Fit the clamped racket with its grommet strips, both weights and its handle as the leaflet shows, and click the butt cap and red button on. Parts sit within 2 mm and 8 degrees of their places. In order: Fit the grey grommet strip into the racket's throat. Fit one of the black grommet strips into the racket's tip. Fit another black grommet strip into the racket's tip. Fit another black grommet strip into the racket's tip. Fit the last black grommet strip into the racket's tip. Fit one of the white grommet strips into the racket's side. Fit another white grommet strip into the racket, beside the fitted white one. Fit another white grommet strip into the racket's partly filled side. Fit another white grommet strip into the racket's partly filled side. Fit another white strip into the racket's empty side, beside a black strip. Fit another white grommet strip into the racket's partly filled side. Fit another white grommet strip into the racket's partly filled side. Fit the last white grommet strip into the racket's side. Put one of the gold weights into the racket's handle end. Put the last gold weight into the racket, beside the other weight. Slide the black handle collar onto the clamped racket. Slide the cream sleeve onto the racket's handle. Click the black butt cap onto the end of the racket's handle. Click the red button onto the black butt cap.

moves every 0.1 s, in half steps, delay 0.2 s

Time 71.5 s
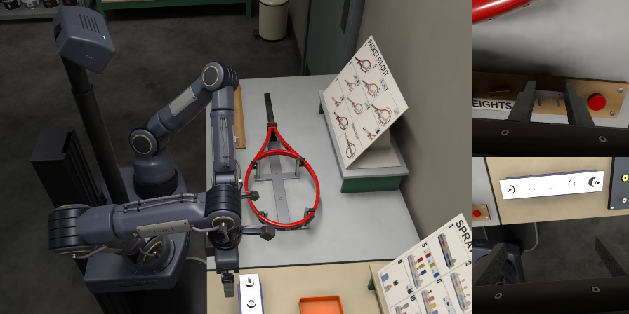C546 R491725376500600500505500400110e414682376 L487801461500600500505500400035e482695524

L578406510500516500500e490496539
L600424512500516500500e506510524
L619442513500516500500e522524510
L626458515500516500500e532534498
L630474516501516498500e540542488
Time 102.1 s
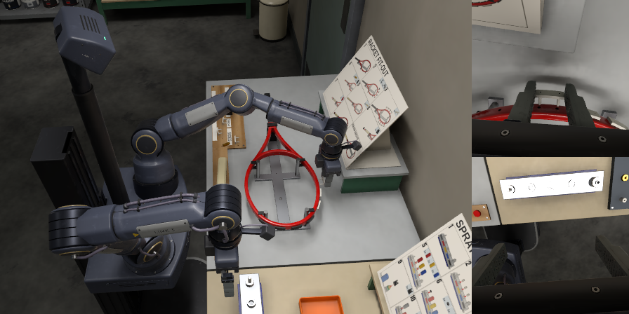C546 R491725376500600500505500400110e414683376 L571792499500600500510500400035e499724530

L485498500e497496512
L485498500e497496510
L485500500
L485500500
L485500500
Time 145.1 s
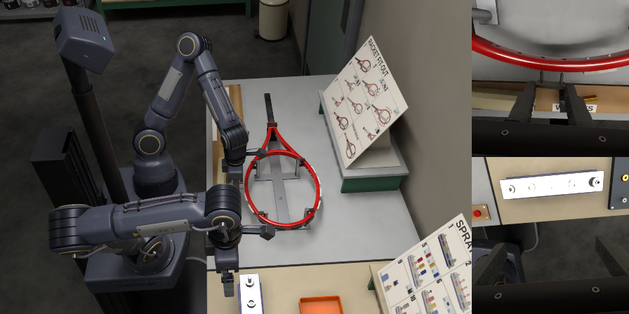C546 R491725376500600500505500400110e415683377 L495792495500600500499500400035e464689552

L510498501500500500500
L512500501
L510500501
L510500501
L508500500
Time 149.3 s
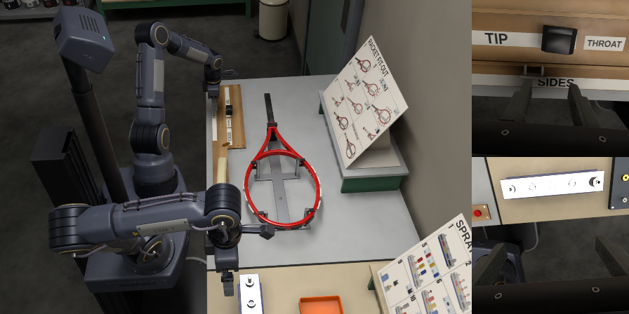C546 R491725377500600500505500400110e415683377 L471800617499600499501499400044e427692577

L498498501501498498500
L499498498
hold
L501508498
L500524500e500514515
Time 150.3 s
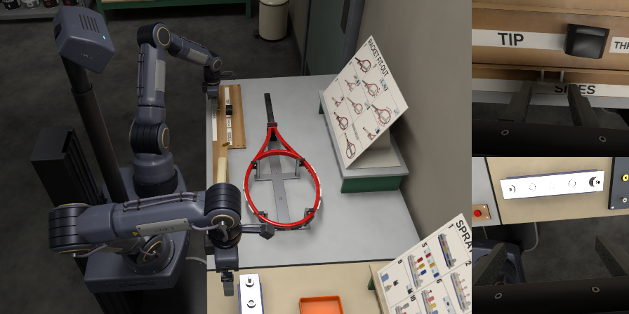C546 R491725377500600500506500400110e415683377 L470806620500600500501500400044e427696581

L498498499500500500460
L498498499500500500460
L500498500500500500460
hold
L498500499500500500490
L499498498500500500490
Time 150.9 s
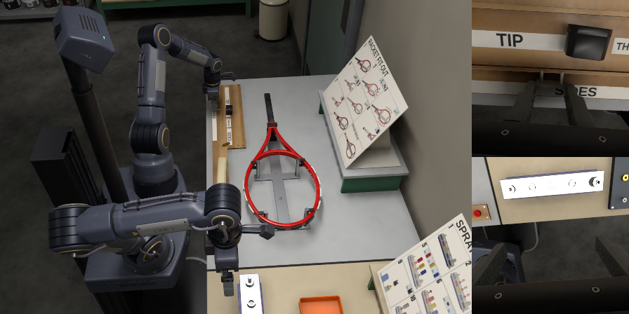C546 R491725377500600500505500400110e415683377 L470807620500600500501500400035e427696581

L499498498500500500490
hold
L498500499
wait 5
L499500498
hold
hold
L499496498
L499478498
L502456492
L507448467
L511452435500504500500
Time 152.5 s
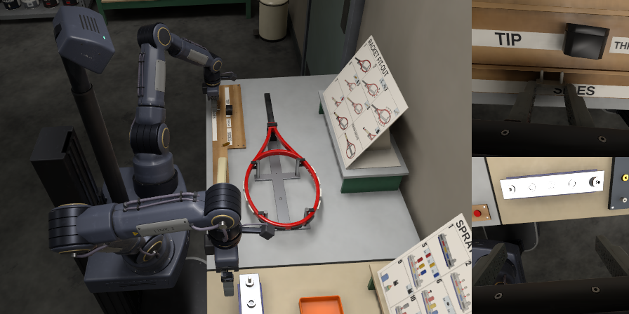C546 R491725377500600500505500400110e415683377 L470804620500600500501500400035e426694578

L517458405500508500500
L521464388500508500500
L523472380500508500500
L522476376500508500500
L522480376498508499500
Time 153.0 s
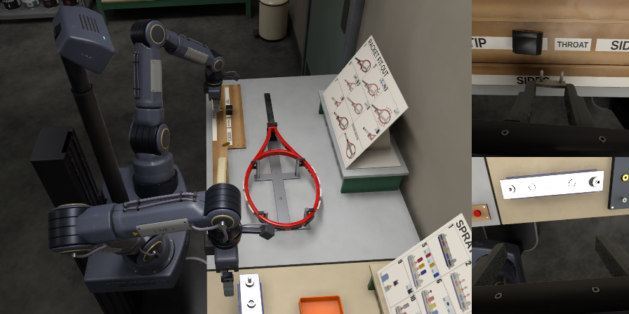C546 R491725377500600500505500400110e415683377 L475793598500600501497501400035e425682564

L523482374498508499500
L524486376498508501500
L525486372498508501500
L524488376498508499500
L524490376498508499500
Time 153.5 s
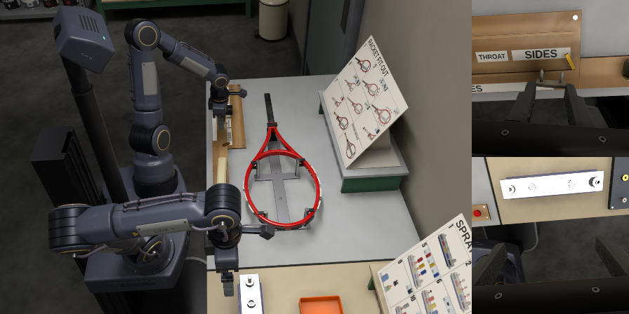C546 R491725376500600500505500400110e415683377 L481788565500600501489500401035e424678555

L526494377498508499500e531514525
L526496377500508500500
L526498377498508499500
L526500377498508499500
L524506395498508499500
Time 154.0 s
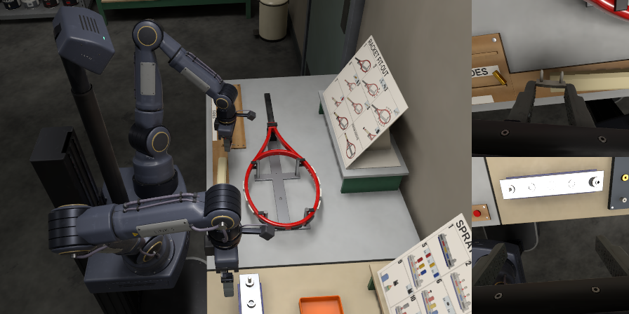C546 R491725376500600500505500400110e415683377 L488786532500600501482501402035e434681560

L521512412
L516522448
L512528476498502499500
L506520493
hold
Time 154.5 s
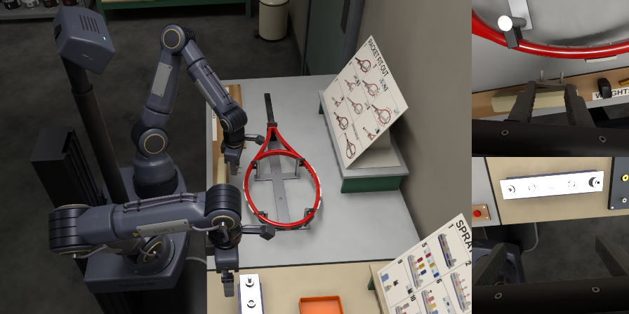C546 R491725376500600500505500400110e415683377 L494790510500600500477500403035e453688560

L498500501
hold
hold
hold
hold
L499498502
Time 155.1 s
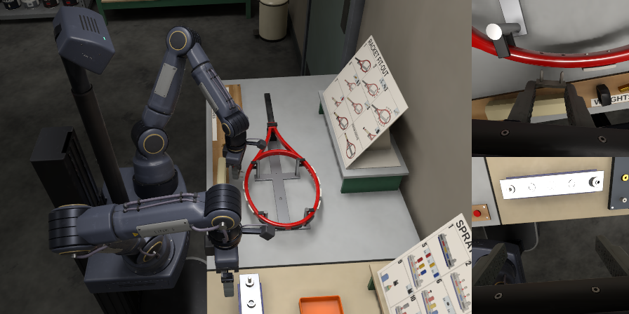C546 R491725376500600500505500400110e415683377 L495792510500600500477500403035e454688560

hold
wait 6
L502500501
L506500500
L509498498
L509498496
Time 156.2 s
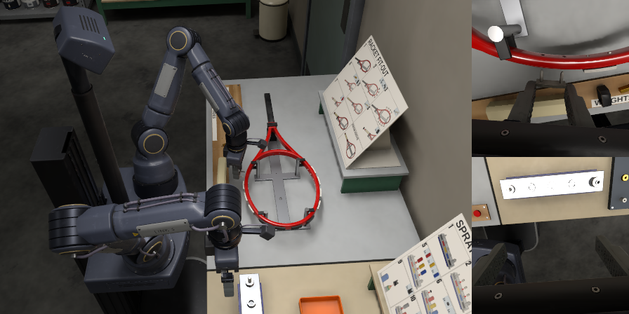C546 R491725376500600500505500400110e415683377 L496792510500600500477499403035e455689560

L509498496
L509500498
L509500498
L509498498e513510505
L509500498e514510504
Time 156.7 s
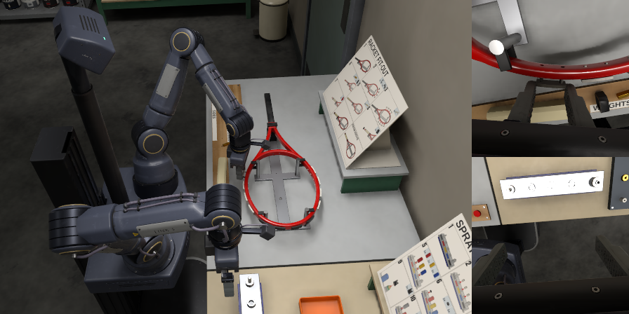C546 R491725376500600500505500400110e415683377 L499792509500600500477500403035e457690560

L509500498
hold
hold
hold
L498500499500500500500
hold
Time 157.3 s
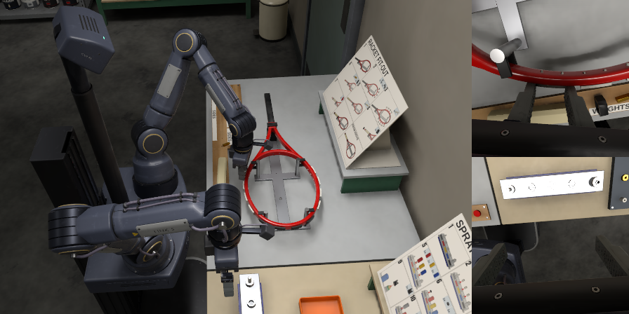C546 R491725376500600500505500400110e415683377 L500792509499600500477500403035e459691561

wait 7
L498498499500500500510
L498498499500500500506
hold
hold
L498500501
hold
L496488501
L493468502
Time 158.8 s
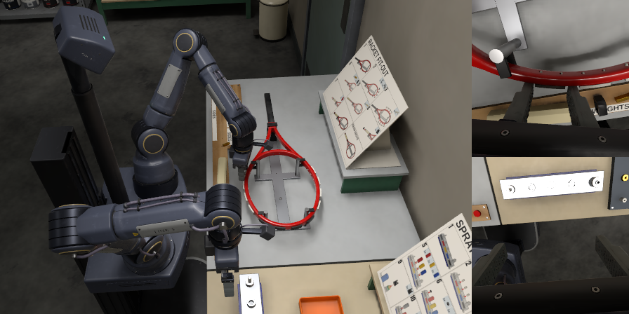C546 R491725376500600500505500400110e415683377 L500792509499600500477500403041e459691560

L490462514501496498500
L486474536501490498500
L481492565500480500475
L476510593499468502500
L474522609500460500500
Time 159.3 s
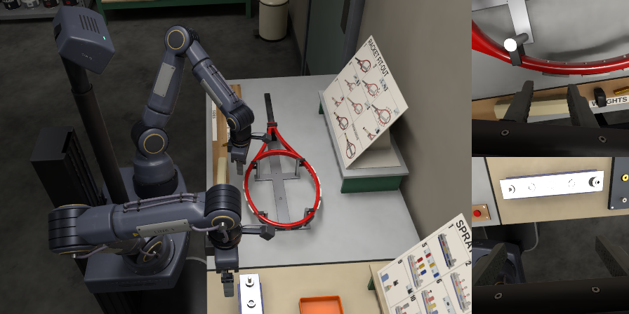C546 R491725376500600500505500400110e415683376 L498786514500600500482500402041e448686561

L472530615500458500500
L474532615500458500500
L476534616502456501500e468500512
L477534610502458499500
L478534602502462499500
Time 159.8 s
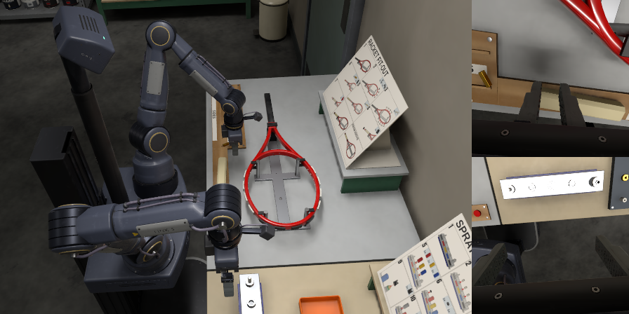C546 R491725376500600500505500400110e415683377 L491793543499600499518499402016e435683563

L481528582501470498500
L487520559500478500500
L493512535502486501500
L496504515
hold
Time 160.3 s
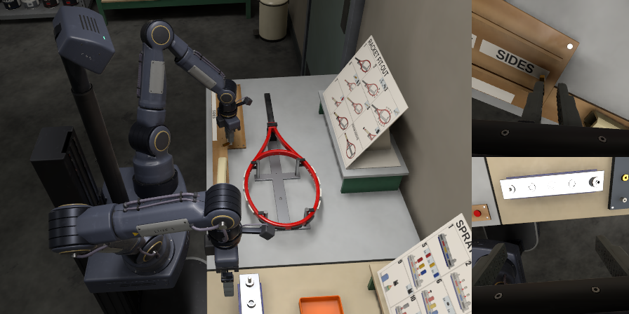C546 R491725377500600500505500400110e415683377 L487800564500600499545500411016e433685566

hold
hold
hold
L498516499500502500500
L498530499
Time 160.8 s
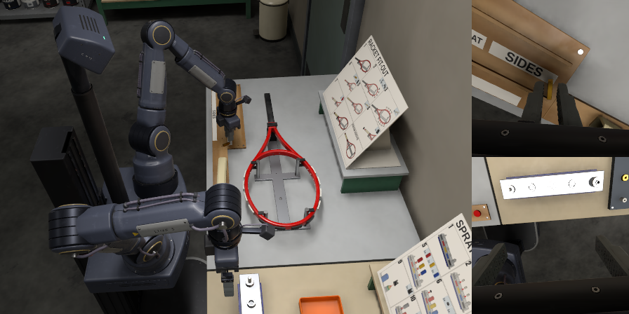C546 R491725376500600500505500400110e415683377 L487800565500600500546500411016e433685566

L498532499500502500500
L500522500
L498510499
hold
hold
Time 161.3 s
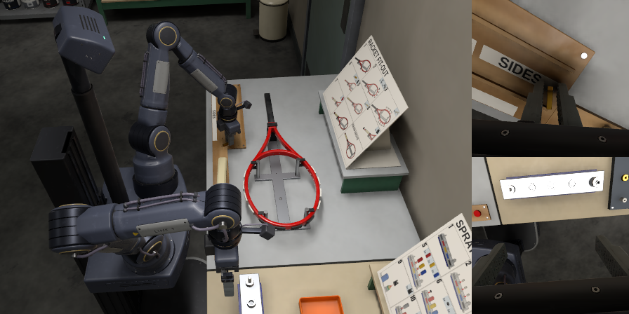C546 R491725377500600500505500400110e415683377 L487807565500600500545500411016e437688569

L498498499500500500484
hold
hold
hold
hold
hold
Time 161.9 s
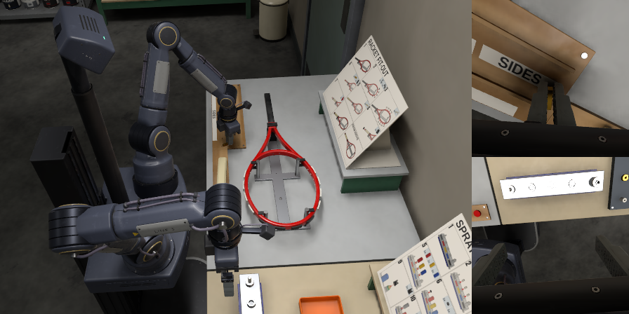C546 R491725376500600500505500400110e415683377 L487807565500600500545501411006e437688569

L499478502
L502458509498498499500
L510454534500484500500
L519462563500468500500
L530470591500454500500e499512518
L538472613500444500500
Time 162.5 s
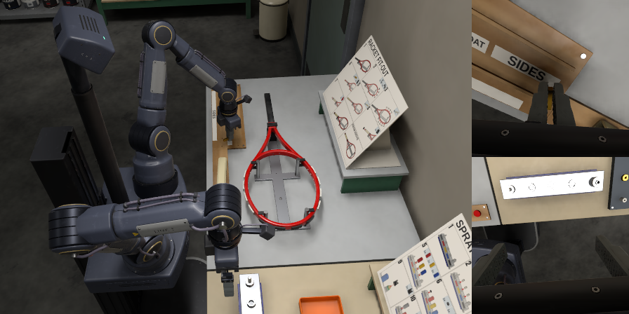C546 R491725376500600500505500400110e415683377 L489799570500600500552500415006e433685567

L542478623500438500500
L542480623500438500500
L545482621502438501500
L546484617502438499500
L550486618502438499500
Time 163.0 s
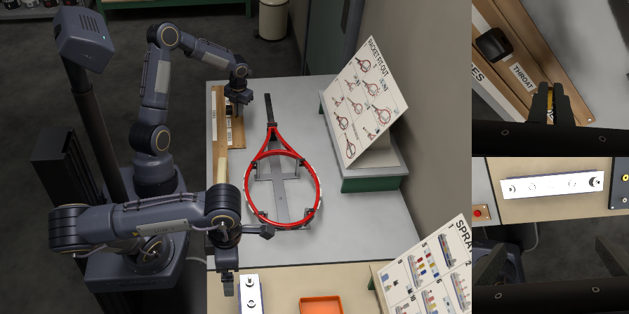C546 R491725377500600500505500400110e415683377 L499793600499600499588500452006e439694576

L552488611502442501500e554568539
L551492598502452501500
L551494575502468499500
L558498540502482499500
L564500508
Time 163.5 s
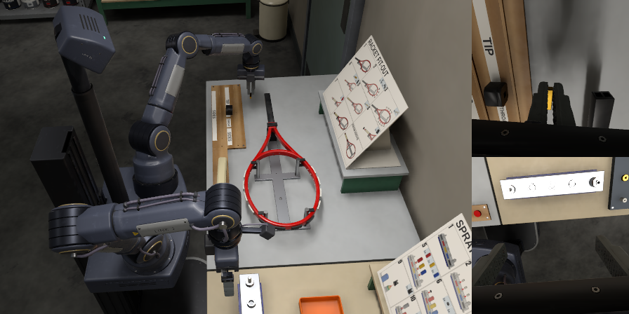C546 R491725377500600500506500400110e414683376 L512790628499600499600501500006e454711585

L562502493
L552502491
L528502495
hold
hold
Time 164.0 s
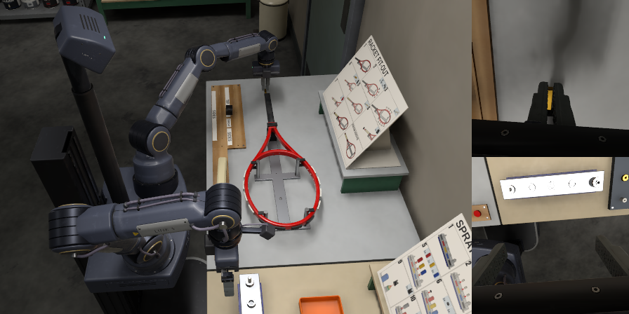C546 R491725377500600500505500400110e414683376 L527791630499600500600501505006e466722584

hold
hold
hold
L499496498
hold
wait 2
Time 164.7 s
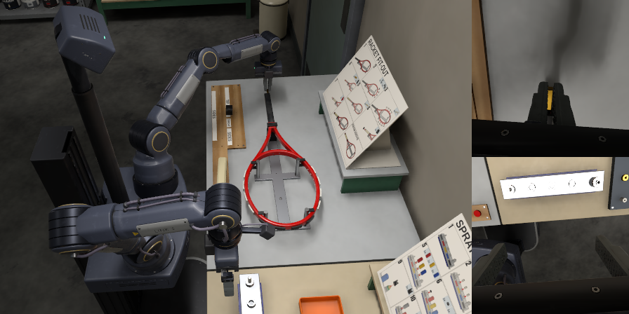C546 R491725377500600500505500400110e414683376 L528791630499600500600501505006e466721584

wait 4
L499498498
L499498496
L498498491
L499498487
L500498485
L499498487
L497498487
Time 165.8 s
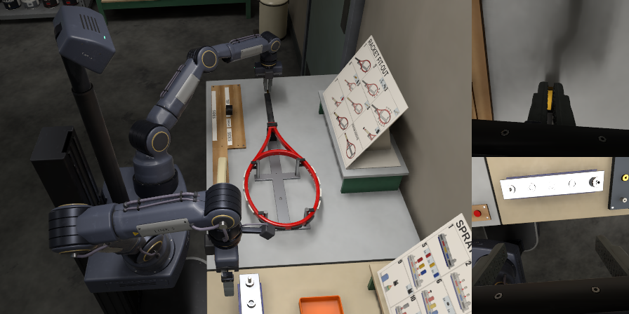C546 R491725377500600500505500400110e414683376 L528791629499600500600501505006e465720583

L497498487
L497498487
L499498487
L499498489
hold
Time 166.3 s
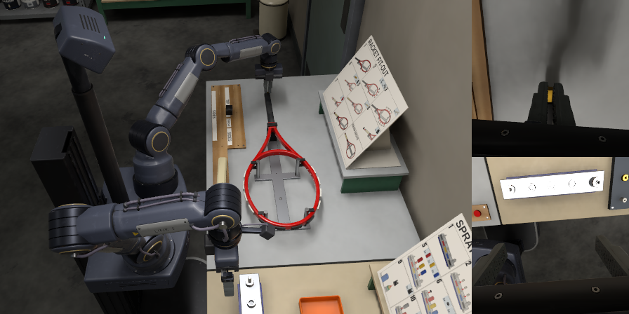C546 R491725377500600500505500400110e414683376 L528791625499600500600501505006e464717582

hold
L498498499500500500510
L498498499500500500508
hold
hold
hold
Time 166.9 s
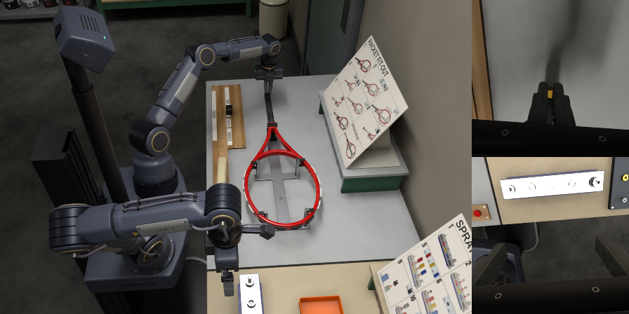C546 R491725377500600500505500400110e414683376 L528791625499600500600501505015e464717582

L497488503500502500500
L497474512
L491466494500514500500
L480466460500530500503
L471472422500546500500e446430484
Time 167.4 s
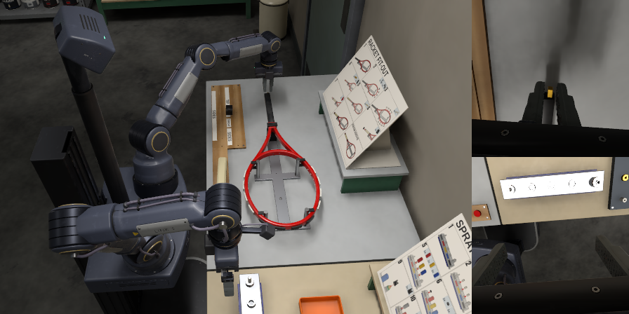C546 R491725377500600500505500400110e414683376 L527787625499600500600501501014e464716582

L464480393500558500500
L462490378498566499500
L461496374498568499500
L461502374498568499500
L463504374498566499500
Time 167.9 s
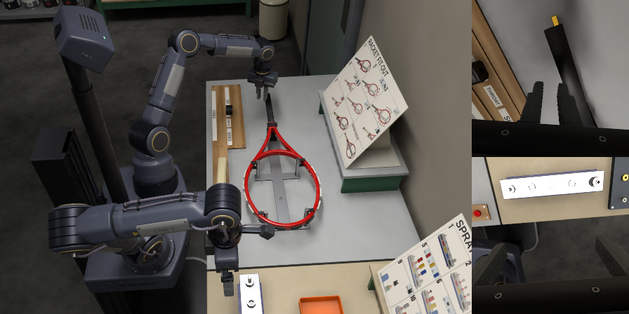C546 R491725377500600500505500400110e414683376 L519783598500600500587500450017e449697575

L461506372500568500500e467468475
L461508374499568502500
L462510376498568501500
L463510374498568499500
L463512374498568499500
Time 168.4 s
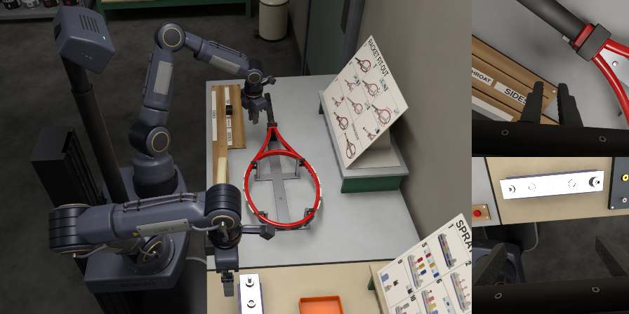C546 R491725377500600500505500400110e415683377 L509785566500600500542500409017e441688568

L462512376499566502500
L462512376499566502500
L462514376498568499500e524504496
L464516377498566499500
L462516376498568499500
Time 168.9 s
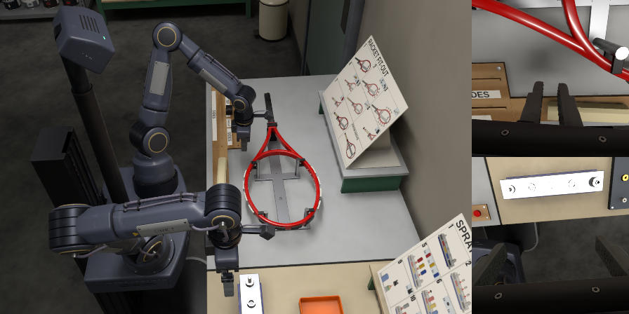C546 R491725376500600500505500400110e415683377 L500789532500600501481501402017e444686564

L462516376498568499500
L464518379500566500500
L464520377499566502500e594534465
L463520374499568502500e600538450
L466520386498562499500e590536439
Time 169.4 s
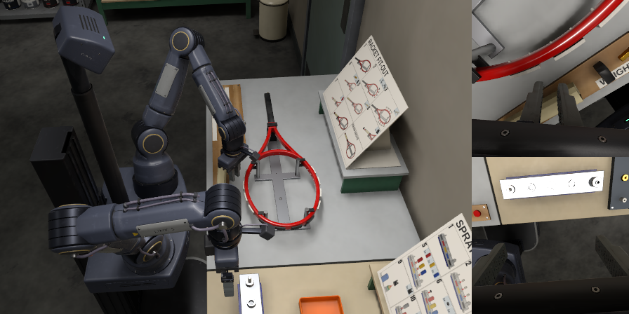C546 R491725376500600500505500400110e415683377 L490794499500600501427500432017e463691557

L468522392498560499500e585536427
L473520414498548499500e567532435
L482518442498534499500
L488512466498520499500
hold
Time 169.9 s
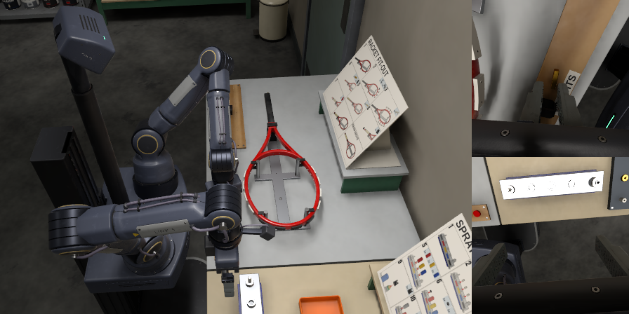C546 R491725376500600500506500400110e414683376 L483800475500600500404500473017e482700541

hold
hold
L498500501500500500500
L498504501500502500500
L499518502500504500500
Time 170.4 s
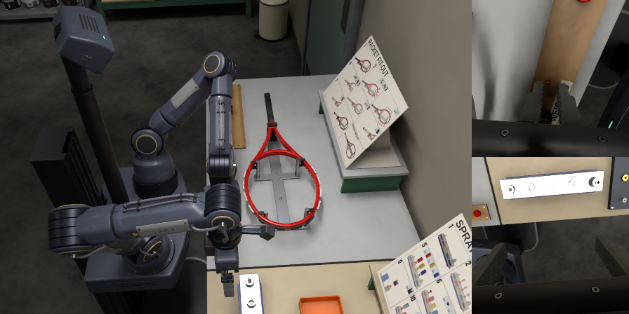C546 R491725376500600500505500400110e414683376 L483800473500600500403500476017e483700540

L499530504500504500500
L499528504
L498520501500502500500
L498510501
hold
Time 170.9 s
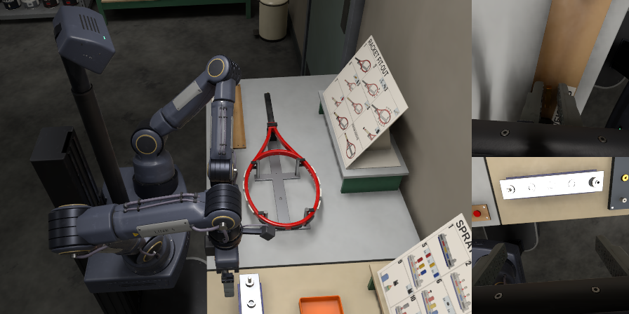C546 R491725376500600500505500400110e414683376 L483806473500600500402500479017e486703538

hold
L499498502500500500483
hold
hold
L498500501
hold
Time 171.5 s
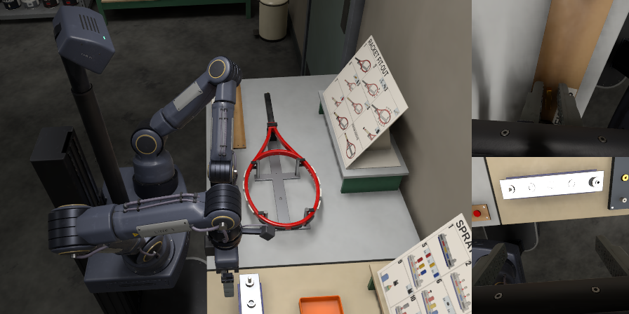C546 R491725376500600500505500400110e414683376 L483807473499600500402500479007e486704538

hold
hold
hold
L497474503498498499500
L499448510498494499500
L504434538501474498500
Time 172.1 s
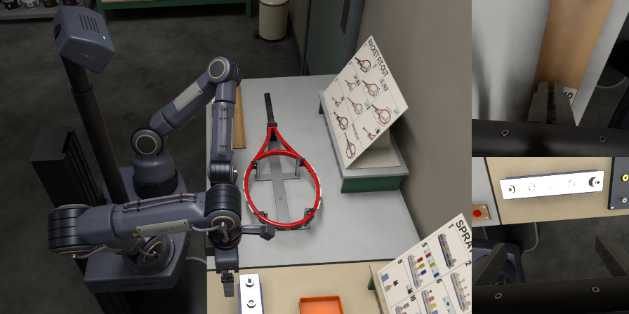C546 R491725376500600500505500400110e414683376 L483805473499600500402499478006e485702538

L510436571500454500500e422454570
L513448601500438500500e402454584
L516460622500430500500e385456577
L519470631500428500500
L518478635500428500500
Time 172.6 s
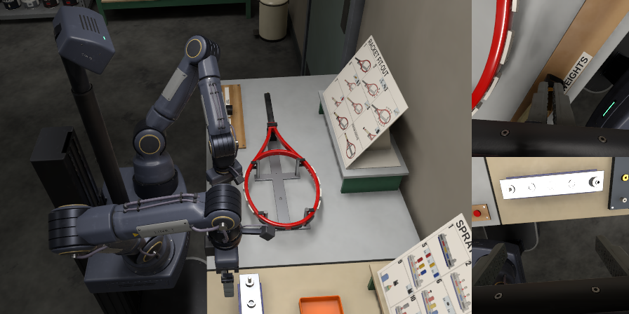C546 R491725376500600500505500400110e415683377 L486790493500600500420500440006e463690556

L520484636502428501500
L520488636502428501500
L521492634500428500500
L519494633500428500500
L520496636502428501500
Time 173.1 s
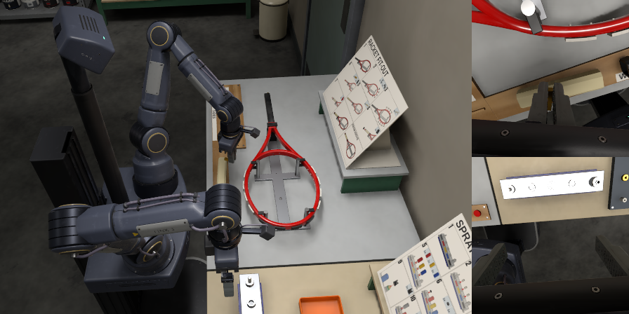C546 R491725376500600500505500400110e415683377 L492786528500600499474499404006e436682560

L522498636502428501500
L523500634502428501500e497510520
L522500636500428500500e503516528
L523502634500430500500e510522532
L521504632502430501500e518526534
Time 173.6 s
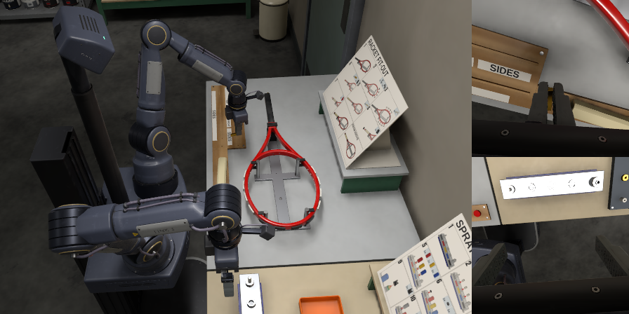C546 R491725376500600500505500400110e415683377 L497786564500600499539499408006e433683564

L523504632502428501500
L525504635502426501500
L526506631502430499500
L527508633501428498500
L530508632500428500500
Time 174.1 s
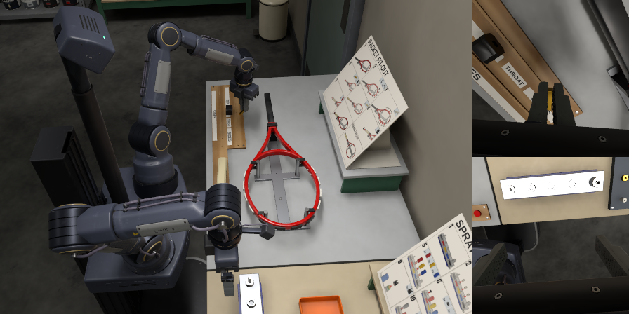C546 R491725377500600500505500400110e415683377 L504787599500600499587500451006e440692573

L532508624500432500500e548568546
L532508606502446501500e545570541
L532508583502464499500
L546506545502482499500
L557504513
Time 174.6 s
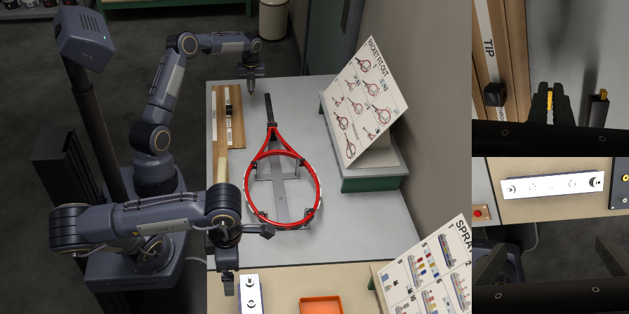C546 R491725377500600500505500400110e414683376 L512790630500600499600500502006e452709584

L559504495
L552502491
L531502492500500500500
hold
L501498498
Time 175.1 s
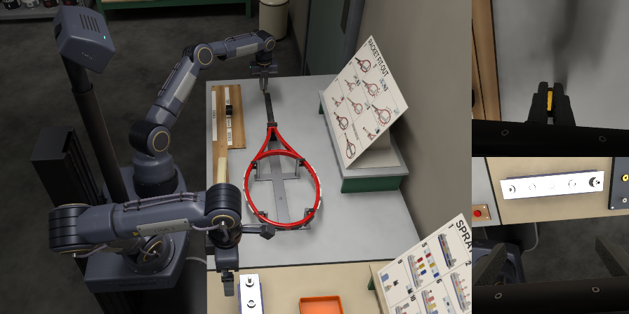C546 R491725377500600500505500400110e414683376 L525791631500600500600500505006e463719584

hold
hold
hold
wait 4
L497498495
L498498491
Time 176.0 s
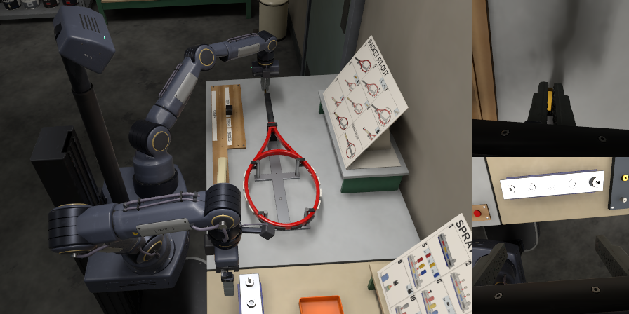C546 R491725377500600500505500400110e414683376 L525791631500600499600500505006e463719584

L499498487
L500498485
L497496487
L497496487
L499498487
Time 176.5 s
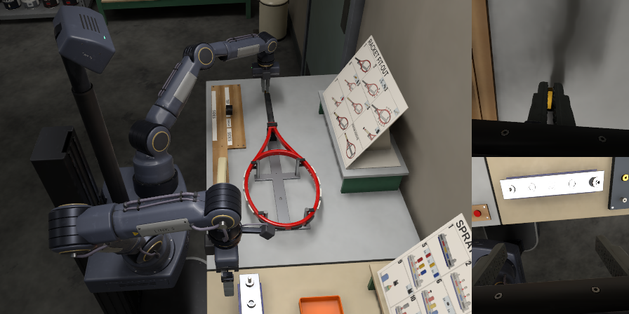C546 R491725377500600500505500400110e414683376 L525791628500600500600500505006e462717583

L500498485
L497498487
L497498489
hold
hold
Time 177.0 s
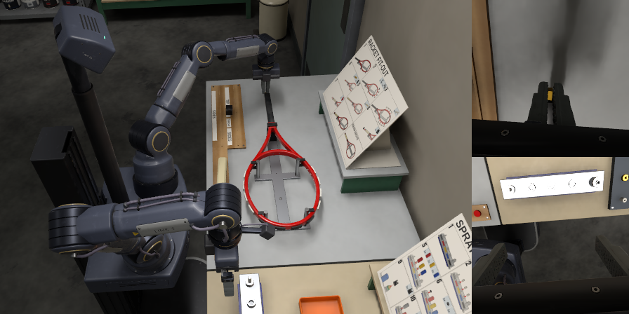C546 R491725377500600500505500400110e414683376 L525791625500600500600500505006e461714583

hold
L498498499500500500510
L498498499500500500505
hold
hold
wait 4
